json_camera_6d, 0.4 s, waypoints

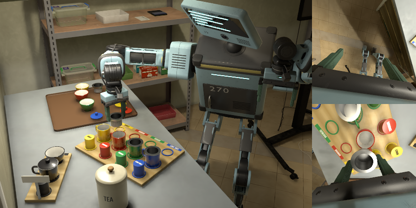R -177 53 1499, 0 88 47, -81 28 -51, 65. L 459 -13 1306, 0 89 46, -94 -15 29, 110. Base. Camera 1654, 0 -89 -46
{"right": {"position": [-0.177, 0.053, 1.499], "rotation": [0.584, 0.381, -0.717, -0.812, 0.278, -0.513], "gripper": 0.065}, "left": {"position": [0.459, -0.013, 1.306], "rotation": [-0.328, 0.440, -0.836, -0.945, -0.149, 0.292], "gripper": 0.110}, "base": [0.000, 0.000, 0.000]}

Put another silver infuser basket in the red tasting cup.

{"right": {"position": [-0.165, 0.083, 1.467], "rotation": [0.584, 0.379, -0.718, -0.812, 0.276, -0.515], "gripper": 0.055}, "left": {"position": [0.459, -0.013, 1.306], "rotation": [-0.327, 0.440, -0.836, -0.945, -0.149, 0.291], "gripper": 0.110}, "base": [0.000, 0.000, 0.000]}
